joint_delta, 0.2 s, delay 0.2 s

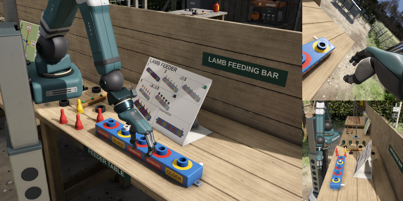R joints 69 30 133 -20 0, 237 -422 153, 0 -1 -100, 36 -93 1, 44, tips 15 17 124, 24 77 126, 7 76 125. Torso joints 768. Base. Camera -99 -1178 698, 40 82 -41, 90 -43 1

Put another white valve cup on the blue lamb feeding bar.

R373438551514503500t500500500i500500500m500500500 B500500500
